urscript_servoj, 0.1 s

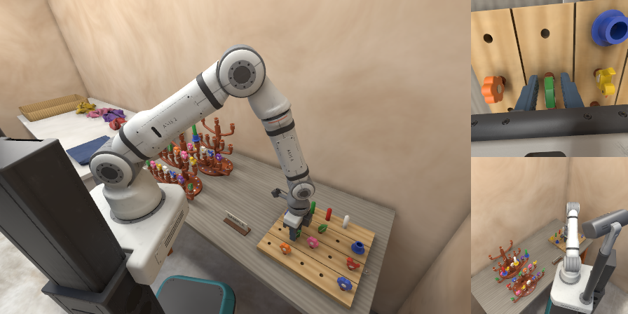R joints 78 54 107 1 19 -140, 165 -496 23, 1 -1 -100, 88 -48 1, 31. Torso joints 594. Base. Camera -350 -426 667, 82 20 -53, 19 -98 -8
servoj([1.3641, 0.9403, 1.8624, 0.0095, 0.3279, -2.4479])
rq_move(182)
set_torso([0.594])
set_base([0.000, 0.000, 0.0000])

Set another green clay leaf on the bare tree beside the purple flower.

servoj([1.3642, 0.9386, 1.8627, 0.0096, 0.3294, -2.4480])
rq_move(254)
set_base([0.000, 0.000, 0.0003])
